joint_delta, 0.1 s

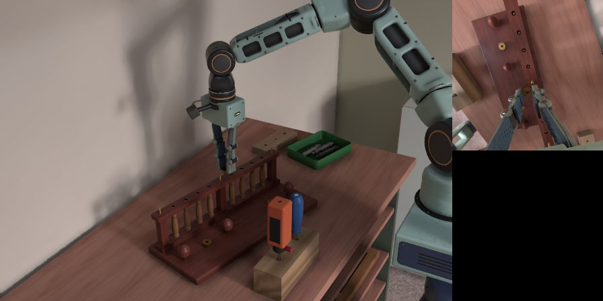R joints 35 52 63 89 -49 70 -39, 573 34 178, -1 -1 -100, 97 -24 -1, 21. Torso joints 429. Base. Camera -139 1143 938, 47 -74 -48, -85 -52 -4

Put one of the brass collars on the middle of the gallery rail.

R476509493463499512493490 B500500500
